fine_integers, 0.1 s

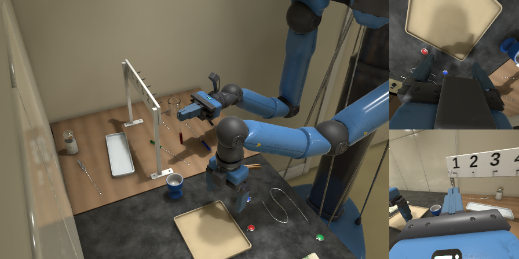R 569 -290 180, 99 -4 9, -5 -99 9, 0. L 636 -50 66, 0 0 -100, 0 -100 0, 94. Base. Camera 1152 336 796, -56 -55 -62, -71 71 1
56936,-29009,18049,20508,572,22460,41,63569,-5009,6577,-31410,4,5,9400,0,0,0

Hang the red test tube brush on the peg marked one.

57448,-28385,17831,20213,-254,23486,26,63575,-5018,6572,-31412,4,1,9400,-1,3,1
